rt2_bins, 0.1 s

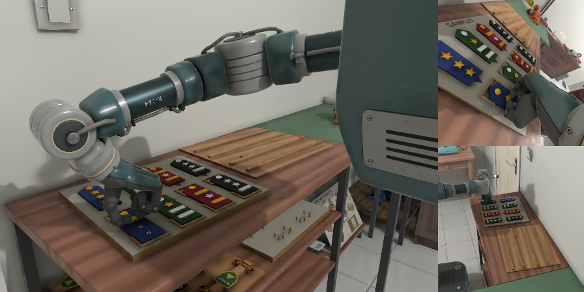R 442 157 870, 0 0 -100, 5 -100 0, 2, tips 18 33 107, 18 56 108, 7 45 66, -10 42 59, -22 41 53. Base. Camera -37 399 1175, 70 -65 -30, -68 -73 -1

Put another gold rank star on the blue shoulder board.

0 128 128 128 128 128 128 255 127 127 129 128 129 129 128 128 128 128 128 128 128 128 128 128 128 128
